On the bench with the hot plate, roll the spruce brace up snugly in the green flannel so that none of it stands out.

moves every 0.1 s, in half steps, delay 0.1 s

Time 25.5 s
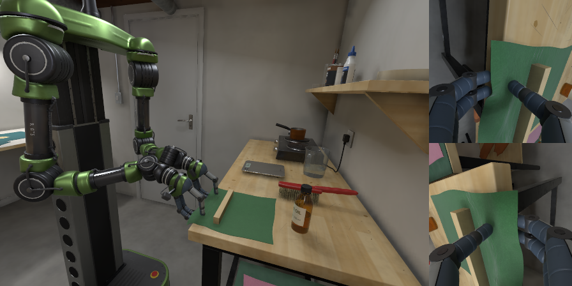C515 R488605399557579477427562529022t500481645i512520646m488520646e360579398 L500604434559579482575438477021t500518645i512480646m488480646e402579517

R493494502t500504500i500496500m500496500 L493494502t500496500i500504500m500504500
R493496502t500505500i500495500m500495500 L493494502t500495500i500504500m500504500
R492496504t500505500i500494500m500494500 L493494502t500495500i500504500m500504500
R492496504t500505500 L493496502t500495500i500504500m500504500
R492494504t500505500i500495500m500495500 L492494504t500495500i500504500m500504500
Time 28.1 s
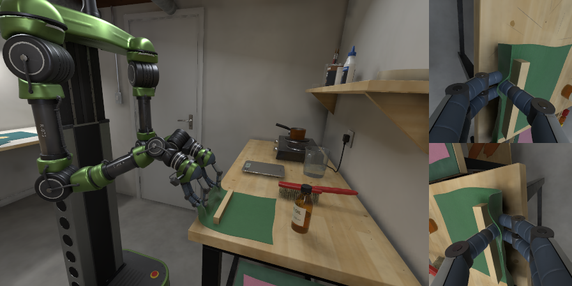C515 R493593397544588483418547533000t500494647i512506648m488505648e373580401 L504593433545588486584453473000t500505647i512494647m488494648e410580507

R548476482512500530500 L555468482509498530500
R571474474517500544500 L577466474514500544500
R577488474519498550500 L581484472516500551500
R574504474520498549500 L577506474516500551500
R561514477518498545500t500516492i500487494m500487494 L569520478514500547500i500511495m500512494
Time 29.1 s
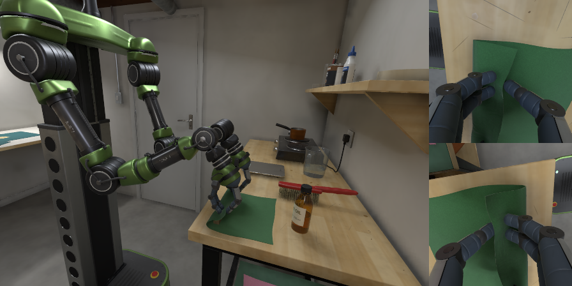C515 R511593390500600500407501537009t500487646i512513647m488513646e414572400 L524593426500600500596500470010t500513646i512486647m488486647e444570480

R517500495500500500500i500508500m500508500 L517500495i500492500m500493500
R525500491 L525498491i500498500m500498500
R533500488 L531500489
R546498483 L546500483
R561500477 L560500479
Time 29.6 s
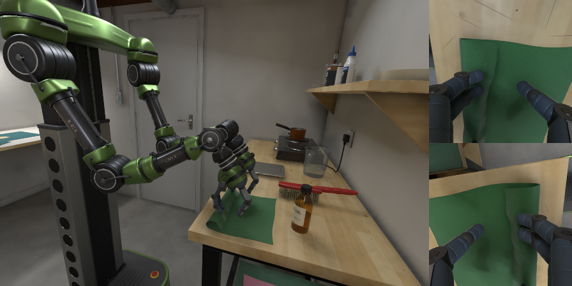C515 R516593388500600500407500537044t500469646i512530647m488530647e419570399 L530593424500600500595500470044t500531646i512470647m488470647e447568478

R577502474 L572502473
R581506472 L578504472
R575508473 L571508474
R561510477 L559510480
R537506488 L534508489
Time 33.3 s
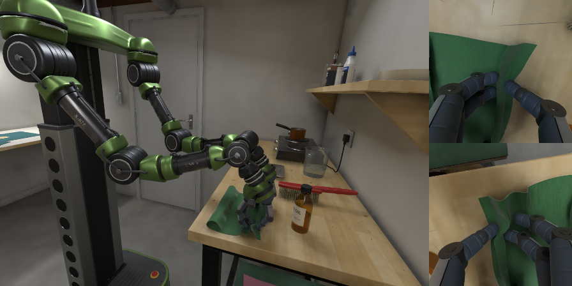C515 R535602382501600500407501536013t500489646i512527646m488511647e433560396 L547602417501600500596499470007t500514645i512489646m488490646e460559472

Rt500506500m500495500 Lt500496501i500504501m500503501
Rt500506499m500495500 L492506504t500495500i500505500m500505500
Rt500506499m500495500 Lt500494500i500505500m500505500
R493504502t500502499m500494499 L495504503t500499499i500506499m500506499
R493492502t500506497i500497499m500495498 L495494503t500497499i500502499m500502499
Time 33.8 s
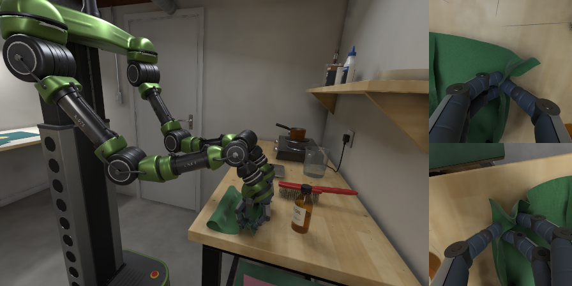C515 R534602383501600500407501536007t500494647i512529647m488507648e432561396 L546601418501600500596499470000t500509647i512495647m488494648e459560472

R493478502t500513493i500491498m500491495 L495480503t500490496i500507497m500508497
R489460504t500519490i500486497m500486493 L489460504t500483492i500511494m500512494
R484444508t500519490i500488497m500485493 L482444506t500480490i500514493m500515493
R474440510 L473440509
R471444511i500496499m500483493 L470446512
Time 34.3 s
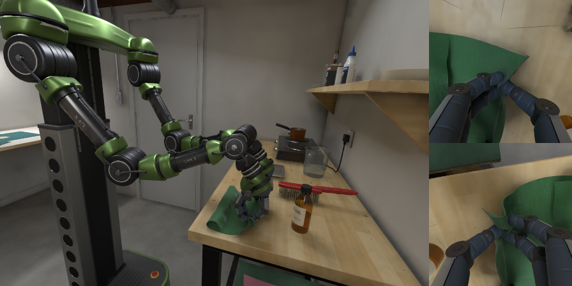C515 R532595383500600500407500537000t500498645i512517644m488508647e432561397 L544595419500600500595500470000t500508646i512496647m488495647e459560472

R477464507t500516491m500482492 L478464508
R486482504 L489482504
Rt500516491 L496494502
Ri500499500
hold
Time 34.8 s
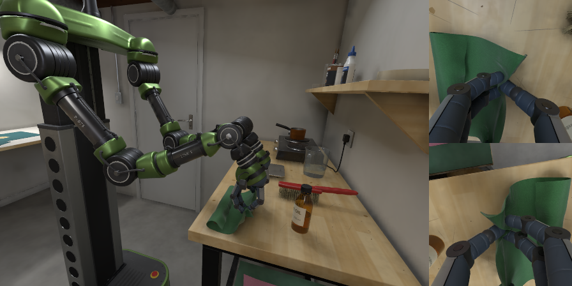C515 R529589385500600500407500536000t500498645i512515643m488508648e431562397 L541589420500600500596500470000t500508646i512496647m488495647e457561473

hold
R462466513 L462466513
R426438526 L426436526
R393432538 L393430538
R380450543 L380450543
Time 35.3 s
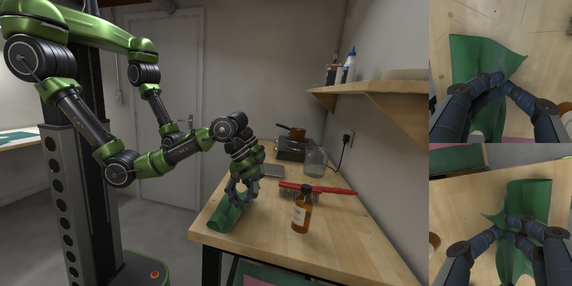C515 R522583387501600500407501537000t500498645i512514643m488508648e428564398 L534583422500600500596500470000t500508646i512496647m488495647e455563474

R379484544 L377484543
R384514541 L384514541
R402544534 L402544534
R419562528 L421564529
R450572519500500503500 L450572519
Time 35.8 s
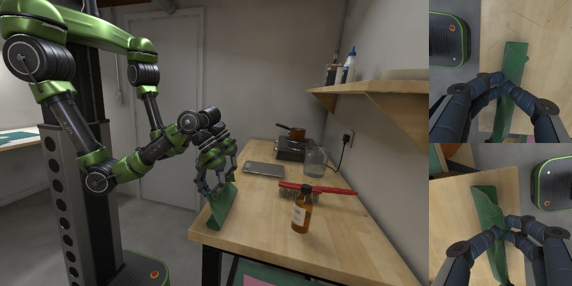C515 R498583395501600500407501537000t500498645i512514643m488509648e410574401 L510583431501600500596499470000t500508646i512496647m488495647e439573482

R474570510 L474570510m500513493
R490550503t500505496i500504501m500492496 L489548504t500492495i500504497m500504497
R497526500t500484501i500512503m500510499 L497526500t500511499i500485500m500486500
Rt500473501i500518503m500517499 Lt500525500i500473500m500473500
Rt500469501m500526499 Lt500528500i500470500m500473500
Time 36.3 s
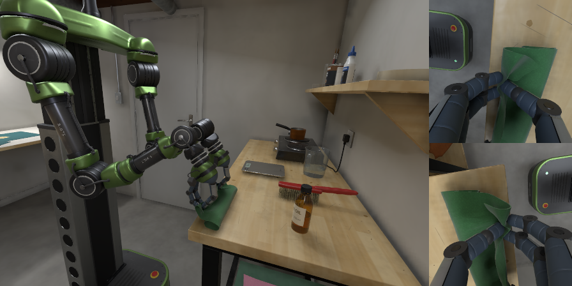C515 R493595397500600500407500537005t500493644i512520645m488511647e400577402 L506595432500600500596500470002t500511644i512491646m488491646e430577488

Rt500477500m500520500 Lt500520501i500480500m500480500
Rt500489500m500512500 Lt500508500m500491500
Ri500502500m500504500
hold
R497498500 L497498500
R496496502 L496496502
R493492502 L493492502
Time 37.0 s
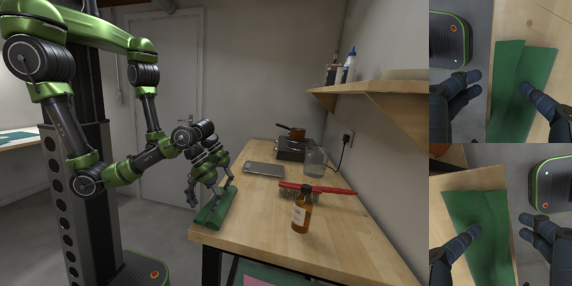C515 R493595397500600500407500537050t500465646i512533646m488533646e400577402 L506595432500600500596500470050t500534646i512467646m488467647e430577489

R492488504 L492486504
R494480501 L495478503
R501472498 L501472498
R518472494 L518474494
R534478489 L534480489
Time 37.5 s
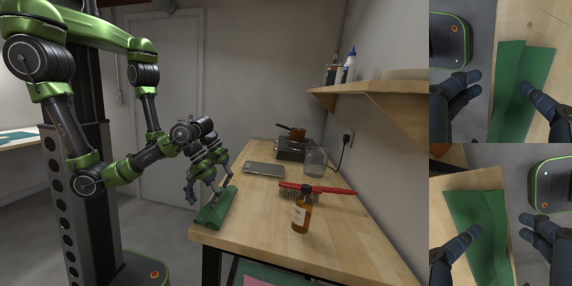C515 R493592397500600500407500537050t500465646i512533646m488533646e400577402 L505591432500600500595500470050t500534646i512467646m488467647e431576488

R549490483 L549490483
R559498480 L559498480
R556506481 L556504481
R546508483 L546508483
R529506489 L529506489
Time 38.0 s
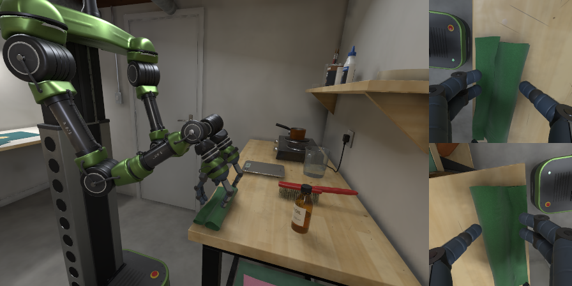C515 R503590394499600500407499536050t500465646i512533646m488533646e410574401 L515590429500600500596500470050t500534646i512467646m488467647e439573483

hold
hold
hold
R499516504 L495516496
R501532506500500497500 L495534491500502500500m500501500
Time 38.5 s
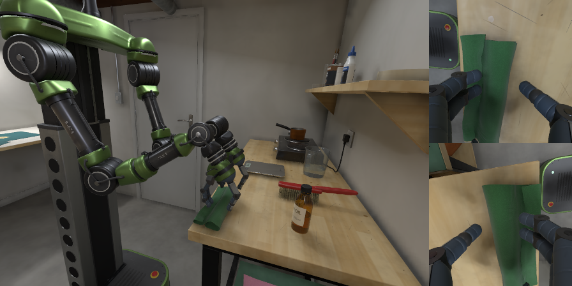C515 R507591392500600500407500537050t500465646i512533646m488533646e413572400 L519590427500600500596500470050t500534646i512467646m488467647e441572481

R501544506t500504499i500497500m500497500 L495546491t500496499i500503500m500503499
R499546504t500504500 L497546495t500497500m500504500
R496540502t500512500i500489500m500489500 L494540501t500489500i500511500m500511500
R493532502t500511500i500488500m500488500 L493532502t500489500i500512500m500511500
R494518501t500512500i500488500m500488500 Lt500488500i500512500m500512500
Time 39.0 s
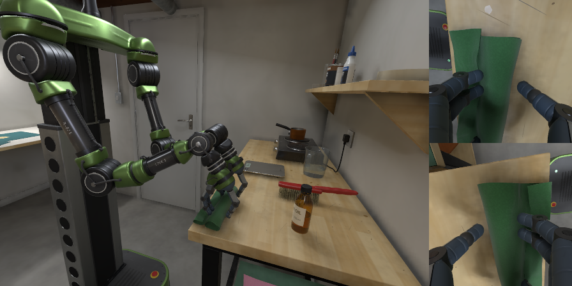C515 R507599393501600500407501537042t500470645i512529647m488530647e409574401 L519599426500600500595500469043t500530645i512470646m488471647e439573483

Rt500511500i500488500m500488500 L496508502t500488500i500512500m500511500
Rt500503499i500498499m500498499 Lt500497499i500502499m500502499
Rt500509497i500493498m500493498 Lt500491497i500506498m500507498
Rt500516494i500489496m500488496 Lt500485494i500511496m500512496
R500500500i500488497 L502500501
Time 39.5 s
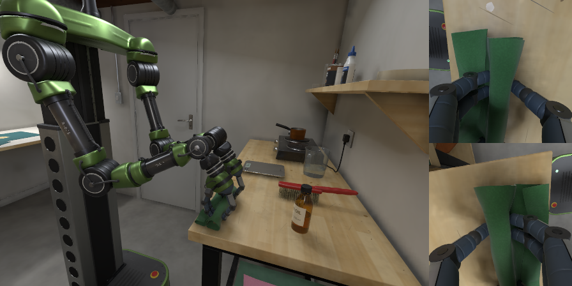C515 R506601393501600500407501536023t500479646i512520646m488521647e408574401 L518601426500600500595500469022t500520645i512481646m488481646e438573483

R504484498498500496500 L506486499498500496500
R511466496496500492500 L511466496497500490500
R525438491496500486500m500488496 L525438491497500485500
R538418487494500482500 L538418487495500481500
R556406481492500478500 L556406481493500477500
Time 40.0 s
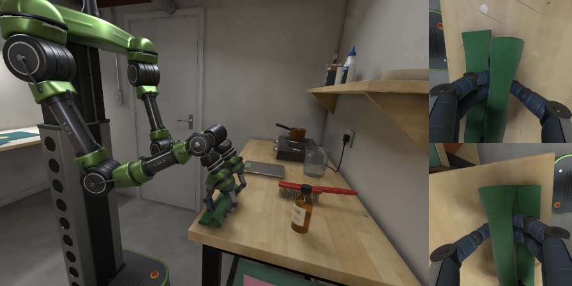C515 R509597392504600498407505537020t500482645i512519647m488520647e409574401 L520597425504600499595496469021t500519645i512481646m488481647e439573483

R570408476490500477500 L571408474491500475500
R578422472490500474500 L579422471491500475500
R579440471490500477500 L581440472493498477500
R567460476494500482500 L566462478494498482500
R549474483496500489500 L548476484496500486500
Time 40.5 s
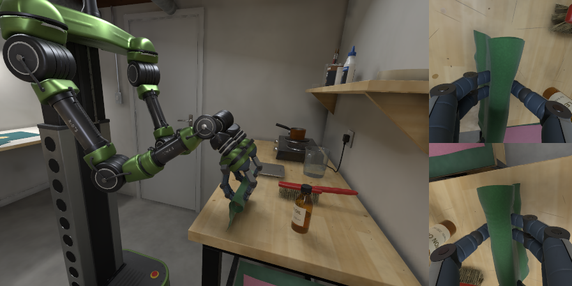C515 R524579387521597492409523536020t500482645i512519647m488520647e420569400 L536579420521598493593478470020t500519645i512481646m488481647e447568477

R526488490498500493500 L527488491
hold
hold
R497498500
hold
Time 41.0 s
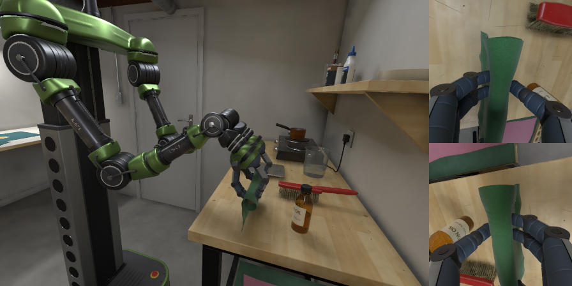C515 R531576385526596490411528535020t500482645i512519647m488520647e424567399 L543576417526596492591472470020t500519645i512481646m488481647e450566475

hold
R489510504 L489510504
R478524508 L478524508
R462540513500500503500 L462540513500500503500
R452550516502500504500 L451552517502500504500
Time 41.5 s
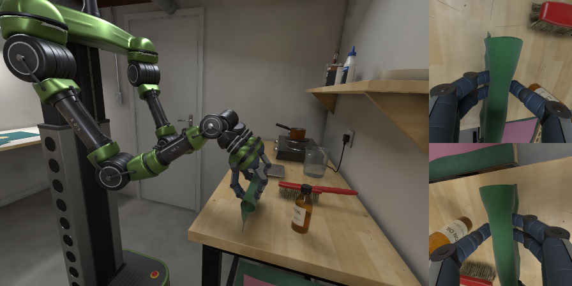C515 R530578385526596490411528535020t500482645i512519647m488520647e422568400 L541578418526596492591472471020t500519645i512481646m488481647e449567476

R444560519504500508500 L443560521504500508500
R439564523506500512500 L439564523503498512500
R436564523506500518500 L436562523505498517500
R435560525508500519500 L436560523507500521500
R436550523508500522500 L436550523508500522500
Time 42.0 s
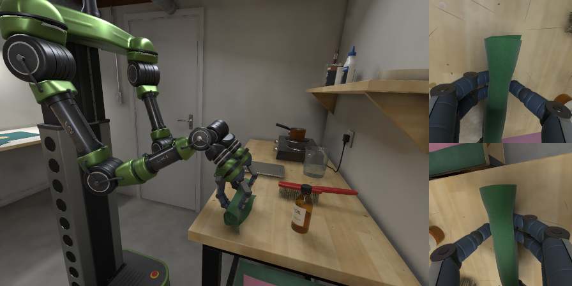C515 R518591389520598493409521536020t500482645i512519647m488520647e411573401 L530591422520598494593479471020t500519645i512481646m488481647e440572482

R440540521508500522500 L440540521507500523500
R447530519508500522500 L445530521507500521500
R454524517508500519500 L454522517506500518500
R464514513506500515500 L464516513504500514500
R473510509i500489496 L475510509503500510500
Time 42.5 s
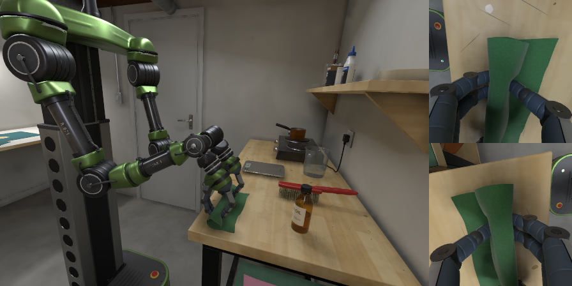C515 R506599394505600498407505536020t500482645i512519647m488520647e406575401 L517600427504600499595495469020t500519645i512481646m488481647e436575485

Rt500506498i500495498m500494498 L485504506t500494498i500505498m500506498
R489506504t500494500i500506500m500505500 L489502504t500506500i500494500m500495500
R494502501t500485500i500513500m500512500 L496498502t500514501i500487500m500487500
R500496500t500484500i500515500m500513500 L501494498t500516501i500485501m500485500
R508488496i500511500m500511500 L510488497i500489500
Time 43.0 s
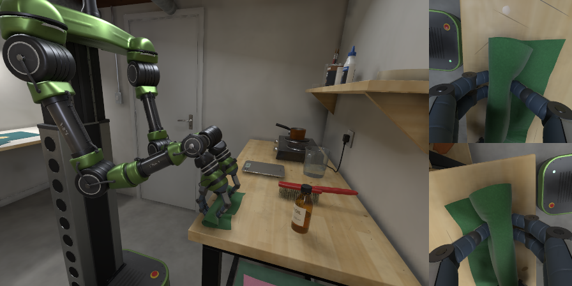C515 R502601395500600500407500536029t500477645i512523647m488524647e404576401 L513601428500600500595500469028t500523645i512477646m488478647e435575486

R515486494t500495500i500505500m500505500 L515486494t500505500i500495500m500495500
R521486493 L521484493
R526482493 L525484491
R530480491 L529482489
R531482489 L531482489
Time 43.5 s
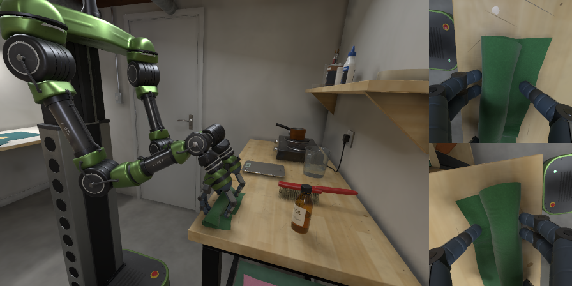C515 R505598394501600500407501536050t500465645i512533647m488533647e408574401 L516598427500600500595500469050t500534646i512467647m488467647e438574483

R533486488 L534486489
R534492486 L537490488
R536496487 L537496488
R536496487 L536496487
R530490491 L529490489
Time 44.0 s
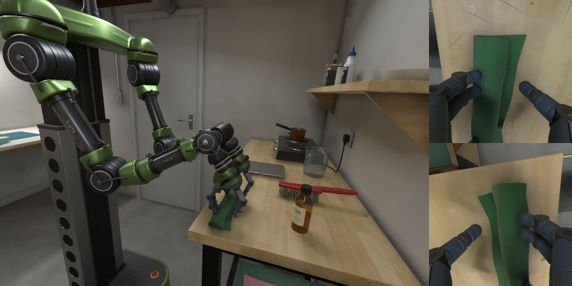C515 R513596391500600500407500536050t500465645i512533647m488533647e416571400 L525596424500600500595500469050t500534646i512467647m488467647e444570479

R522482492 L522482492
R511482496 L511482496
hold
hold
hold
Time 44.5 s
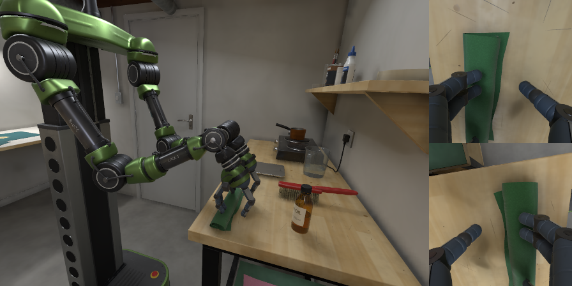C515 R518593389500600500407500536050t500465645i512533647m488533647e420569399 L530594422500600500595500469050t500534646i512467647m488467647e448568477

hold
R496476502 L496476502
R489454504 L489452504500498500500
R470432512 L471430511
R450426519 L451424517
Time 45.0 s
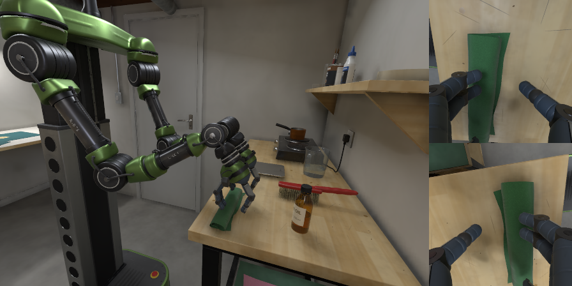C515 R517589389501600500407501536050t500465645i512533647m488533647e421568399 L529589422500600500595500470050t500534646i512467647m488467647e449567477

R429432526 L430432524
R422446528500502503500 L422444528
R443466521 L443466521
L470484512
hold
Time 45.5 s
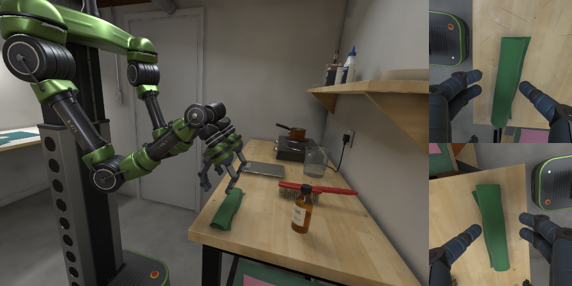C515 R504577394500600500407500537050t500465645i512533647m488533647e417571401 L516577427501600499595499470050t500534646i512467647m488467647e444570478

hold
hold
hold
hold
R496498502
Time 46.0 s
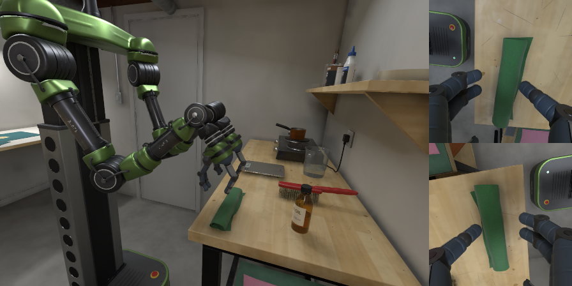C515 R504577394500600500407500537050t500465645i512533647m488533647e417570401 L516577427500600500595500470050t500534646i512467647m488467647e444570478

hold
hold
hold
L497498500
hold
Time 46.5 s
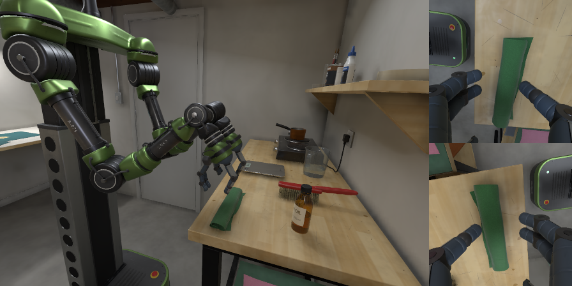C515 R504577394500600500407500537050t500465645i512533647m488533647e417571401 L516577427500600500595500470050t500534646i512467647m488467647e444570478

hold
hold
hold
hold
hold
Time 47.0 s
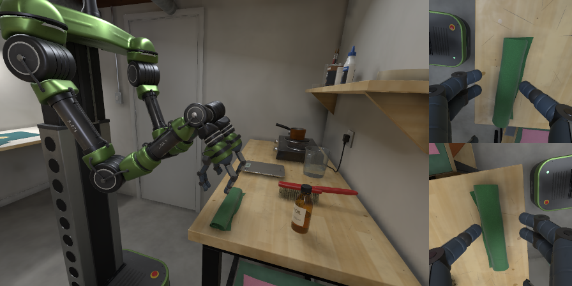C515 R504577394500600500407500537050t500465645i512533647m488533647e417571401 L515577427500600500595500470050t500534646i512467647m488467647e444570478

done
